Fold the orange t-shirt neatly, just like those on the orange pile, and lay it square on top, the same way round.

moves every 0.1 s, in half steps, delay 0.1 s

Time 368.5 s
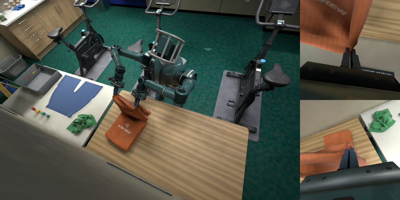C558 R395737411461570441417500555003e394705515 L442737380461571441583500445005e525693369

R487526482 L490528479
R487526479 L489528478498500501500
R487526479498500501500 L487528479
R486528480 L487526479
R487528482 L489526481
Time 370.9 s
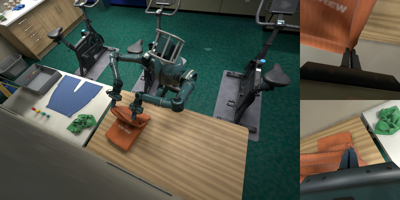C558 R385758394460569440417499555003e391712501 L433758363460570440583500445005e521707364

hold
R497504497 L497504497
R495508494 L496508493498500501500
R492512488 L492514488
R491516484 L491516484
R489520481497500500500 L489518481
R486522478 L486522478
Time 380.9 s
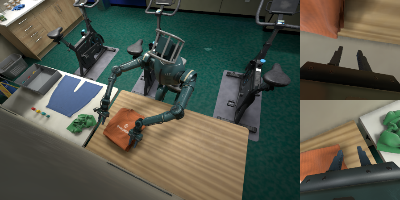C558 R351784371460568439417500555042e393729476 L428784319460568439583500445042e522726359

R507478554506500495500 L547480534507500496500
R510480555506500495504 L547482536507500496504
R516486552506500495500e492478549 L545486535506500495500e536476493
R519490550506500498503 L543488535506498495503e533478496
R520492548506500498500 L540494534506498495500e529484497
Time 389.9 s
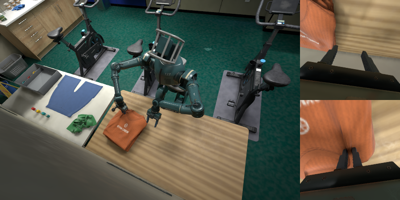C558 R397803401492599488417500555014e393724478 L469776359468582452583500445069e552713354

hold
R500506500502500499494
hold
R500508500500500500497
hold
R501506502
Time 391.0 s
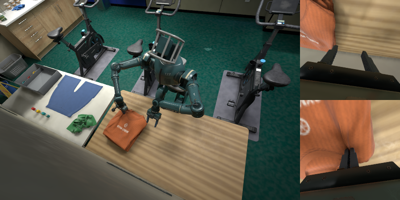C558 R398803401492599488417500555003e393724478 L469776359468582452583500445069e552713354

hold
R500498500
R498496501
R498488501
R500478500
R500470497
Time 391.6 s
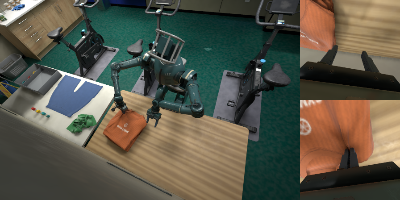C558 R397801401492599489417500555003e393723479 L469776359468582452583500445069e552713354

R500466494500498500500
R502464493
R502466493
R502466493
R503464492
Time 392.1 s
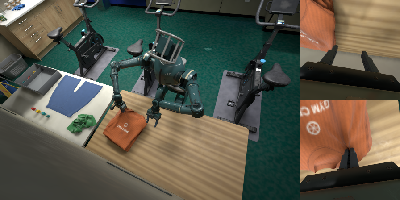C558 R398792400492599489416500555003e393720479 L469776359468582452583500445069e552713354

R504464489e506480495
R505466488e508478491
R505466488
R507468486
R509472482499500498500
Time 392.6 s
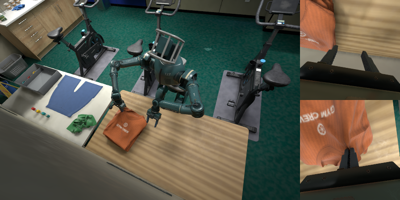C558 R399783397492599489416500555003e395715477 L469776359468582452583500445069e552713354

R511476482497500497500
R517480480495500491500
R520482477491500487500
R522488479490500485500
R523490481490500485500
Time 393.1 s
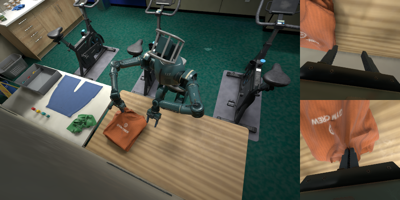C558 R403777391500599484417508555003e396715475 L469776359468582452583500445069e552713354

R518492484491500489500
R514496488494500492500
hold
R503500497
hold
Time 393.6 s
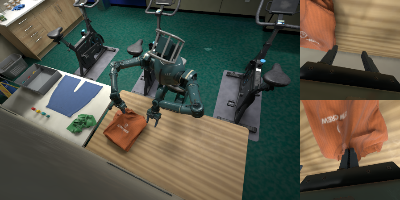C558 R407776388507597479418518554003e395716475 L469776359468582452583500445069e552713354

hold
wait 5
R500498494
R502496490497500500500
R503492485496502501500
R503490482494502502500
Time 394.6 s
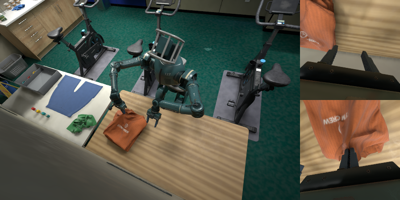C558 R407775387507597478418518554003e396716474 L469776358468582452583500445069e552713354

R502486477494502502500e508488488
R504486473494502502500
R504486471493502504500
R502486472493502504500
R501484473491502502500
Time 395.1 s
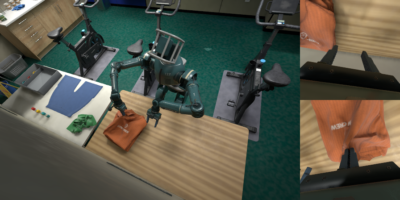C558 R408772380504596472418519554003e398714471 L469776359468582452583500445069e552713354

R502484472491502502500
R502486472493500504500
R504486473494500502500
R502486475494502502500
R503488479494502502500
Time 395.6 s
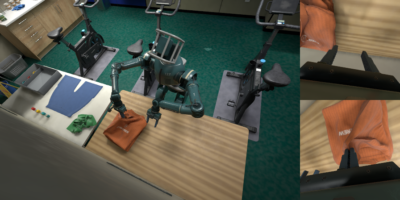C558 R409768373501594466418521554003e400714467 L469776358468582452583500445069e552713354

R501492483
R501494489496500501500
hold
hold
R500500500
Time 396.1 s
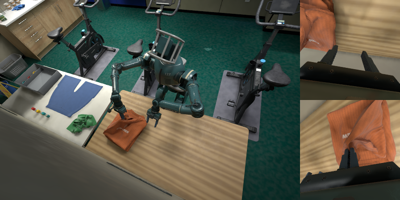C558 R409766369500593463418521554003e401713465 L469776359468582452583500445069e552713354

hold
hold
R500500500
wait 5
R501504502502500499500
R503508503
R504514507502500496500
R503520510500500494500
R506524513499500493500e491510508
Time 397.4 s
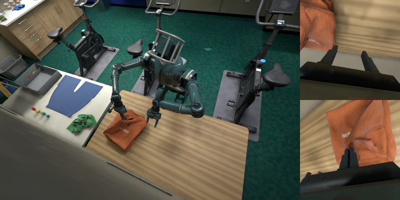C558 R410768370501593464419522554003e401714465 L469776359468582452583500445069e552713354

R508526512501500492500e492508509
R509524513502498493500
R507524515502498493500
R506522516501498492500
R506518516499498490500
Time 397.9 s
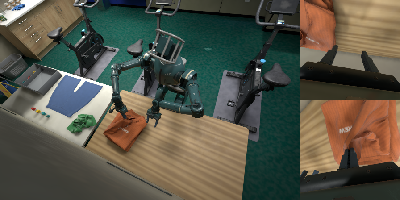C558 R412774374507593465420526554003e398717468 L469776358468582452583500445069e552713354

R503516516498498488500
R499516517497498487500
R494516521497498487500
R491514523498498488500
R490514525498498488500
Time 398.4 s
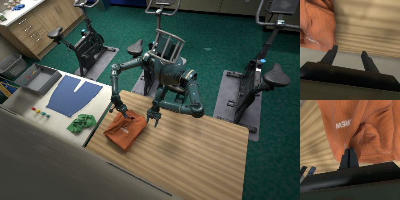C558 R412779378518591464422536552003e395722474 L469776359468582452583500445069e552713354

R488512523498498488500
R487514524497498487500
R487514524497500487500
R487514524498500488500
R487512522497498490500
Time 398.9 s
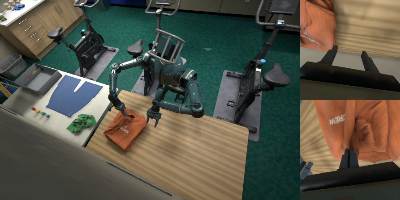C558 R409783385528588462426545550003e391728481 L469776359468582452583500445069e552713354

R488514520495498488500e494512526
R488514520495500488500
R488514520494500490500
R490516519491500489500
R490516519492500488500
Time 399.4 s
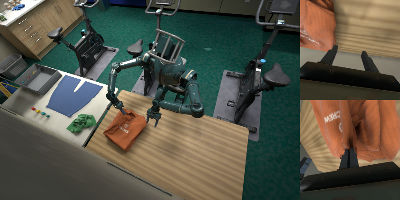C558 R405786391537583459430554547003e390732489 L469776359468582452583500445069e552713354

R490514519492500488500
R487514519492500488500
R489514518492500488500
R487516519492500488500
R487514519491500489500
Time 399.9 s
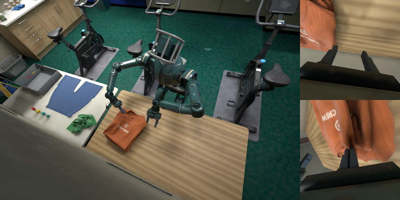C558 R402790396546575453437565543003e389738496 L469776359468582452583500445069e552713354

R487514519492500491500
R489512518494500490500
R487512516494500490500
R488510513494500490500e505530515
R492508509495500494500e506534513
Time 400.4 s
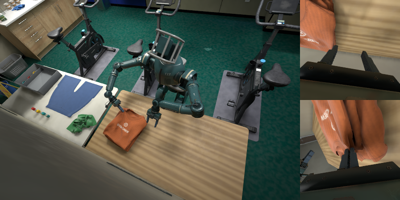C558 R399794400553567448444574538003e389744501 L469776359468582452583500445069e552713354

R494506508497500497500e505528509
R497502505e503516503
hold
hold
hold
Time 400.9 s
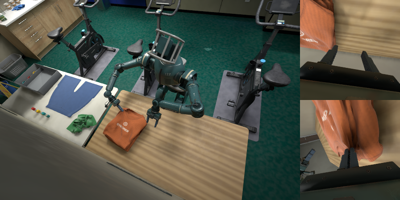C558 R398795402555564447446576536003e390749503 L469776359468582452583500445069e552713354

hold
R500500500499500498500
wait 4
L500500503
L501500510
R500500500501500502500 L501500523498502501492
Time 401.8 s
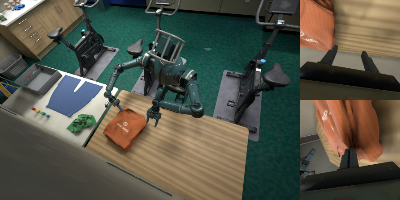C558 R398795402556564446447577536003e390750503 L469776359468582452583500445069e552713354

R502500499 L500502540498506501500
R502498499501500502500 L499502551498508501485
R503498497503500503500 L495502562498508501500
R505496496503500503500 L493502569498510501492
R505496496503500503500 L490504569498512501500e452492509
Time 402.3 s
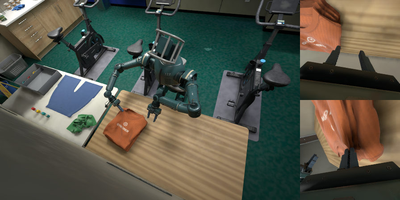C558 R398795401554566447445575537003e390749503 L468776372464581453580500440050e547713355

R505496493503500503500 L486504567498510501493e448490510
R505494493501500504500 L481504564498510501500e444496511
R506492492501500504500 L480506559500510503492e446498514
R505492490503500503500 L476506555500512503500
R507492489503498503500 L472506550498512501495
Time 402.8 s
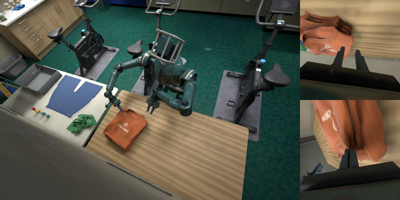C558 R400793400552569449443572539003e390747501 L464777389459579455573500432031e533711357

R507492489504500507500 L465506545498512501500
R508492491506500510500 L461506544498512501495
R508490488508500512500 L457508542498512501500
R508488485509500511500 L453510543500512503496
R511488482509500511500 L450510543500512503500e448506529
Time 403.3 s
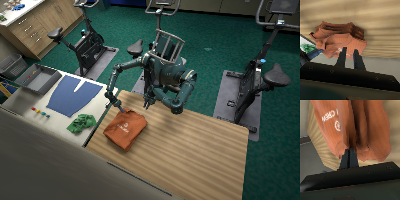C558 R401791397546575453437565542003e389745498 L454779401453578459565499424017e519713362

R513486481508500512500 L448510544498512501495e448504531
R513484481508500512500 L444512542498512501500e451508532
R512482480509500513500 L444512540500512503497
R512482477509500513500 L445512537500512503500
R512480477509500513500e506472466 L445512534498512501500
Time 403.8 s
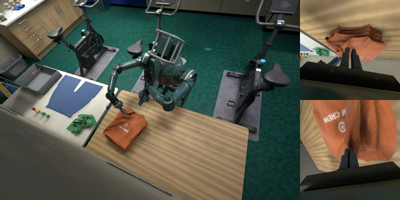C558 R405787391537583459430554546003e389740491 L439782412448577463557500418008e506715370

R509480477507500515500e506470464 L445512528500510500500
R509480477506502516500e507472468 L447514524
R508480475507502518500e508476467 L446516517501504502500
R508472472506502519500e511466464 L444512508500502503503
R507474471505502522500 L443516501498500501503
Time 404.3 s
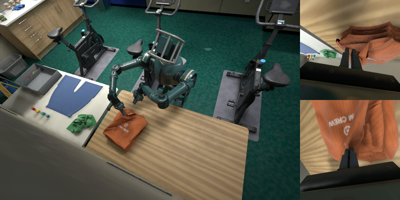C558 R407781385524590464423540550003e391732482 L424786418445577467552500414008e496719378

R507472471505502522500 L441516495500500500489
R507470468504502520500 L440518488
R506470466504504520500 L440518483
R505472469504502520500 L445516481
R504474473504502517500 L450514482
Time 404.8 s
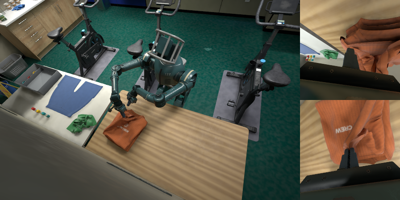C558 R409773376505594468419523554003e396724471 L408791415445577467552500414000e490725384

R503480479503502513500 L463512484
R503484485502502509500 L474508488
L486504493
hold
hold
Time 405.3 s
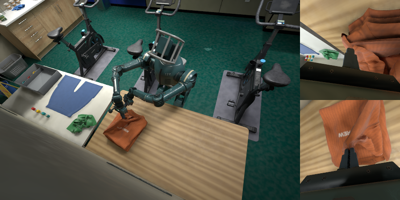C558 R409769372496595470418514555003e400720464 L400793413445577467552500414000e488729388

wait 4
L502498499
hold
L500500500
hold
hold
L499502498
L495504497
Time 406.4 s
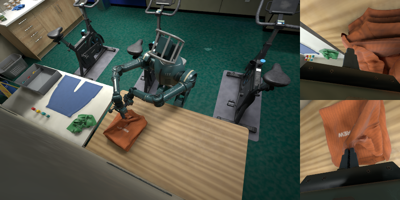C558 R409769373496595470418514555003e400720464 L401793412445577467552500414000e488729387

L490506495
L490508495
L489510493
L488512492
L489514493
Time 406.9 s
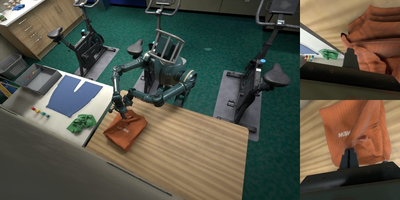C558 R409769373496595470418514555003e400720464 L398795411445577467552500414000e487731388

L490516495e497506505
L490516495e494502508
R500500500 L492516494e495504507
L495516494e500510503
L495514497500502500500
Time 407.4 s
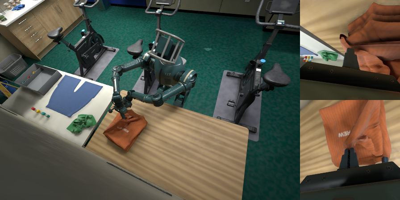C558 R409769373496595470418514555003e400720464 L396799409445577467552500414000e486732390

L496510498
L499508498
L500504500
hold
hold
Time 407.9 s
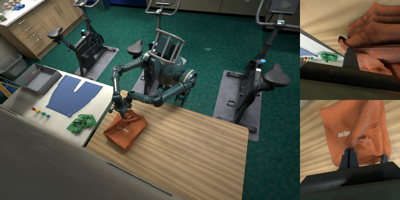C558 R409769372496595470418514555003e400719464 L395802409445577467551500414000e486734391

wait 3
L500502500
hold
L500504500
L500504500
L500504500
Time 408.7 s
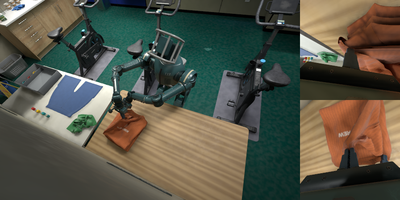C558 R409769372496595470418514555003e400719464 L395802409445577467551500414000e486735391

L500506500
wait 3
L502504499
L507504496
L512504492
L515502490
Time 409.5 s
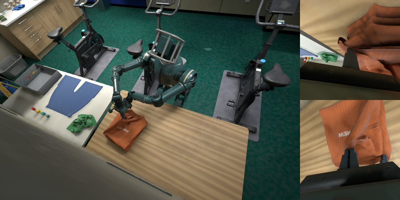C558 R409769373496595470418514555003e400719464 L395802409444576467551500414000e486735390

L517502489
L517504489
L515504490
L517502489
L517504489
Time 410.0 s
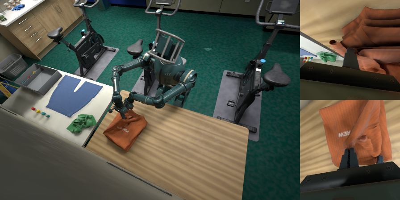C558 R409769373496595470418515555003e400719464 L399802407444576467551500414000e489734386

L517504489
L515502490
L515502490
L515504490
L517504489
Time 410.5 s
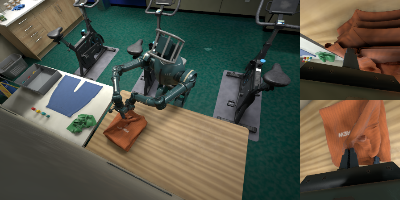C558 R409769372496595470418515555003e400719464 L403802405444576467551500414000e491733383

L517502489
L517502489
L513504491
L508504494
hold
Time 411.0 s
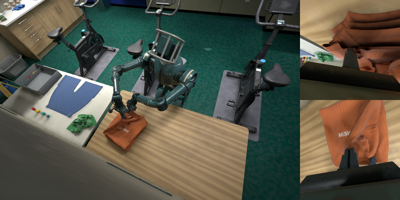C558 R409769372496595470418514555003e400719464 L407802402444576467551500414000e494732380

hold
hold
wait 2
L503502495
L509502492
L513504491
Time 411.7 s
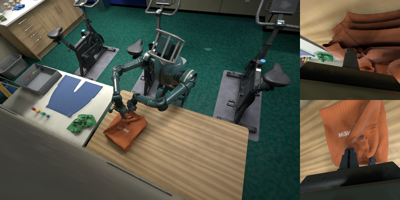C558 R409769373496595470418514555003e400719464 L407802402444576467551500414000e494732379

L516502491
L516502491
L515502490
L511502491
L501504489
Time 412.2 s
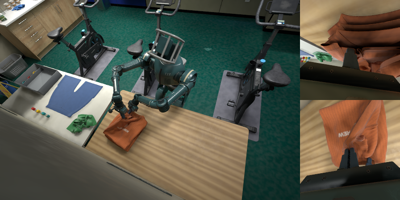C558 R409769372496595470418515555003e400719464 L411802400444576467551500414000e496731377

L494502487
L491502487
L490504485
L490502488
L490502488
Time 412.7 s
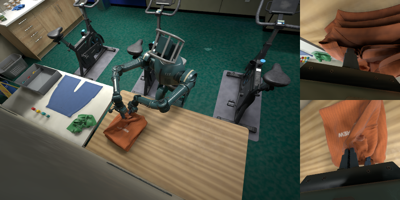C558 R409769372496595470418514555003e400719464 L410802398445577467551500414000e497732376

L488502486
L491502489
hold
hold
hold
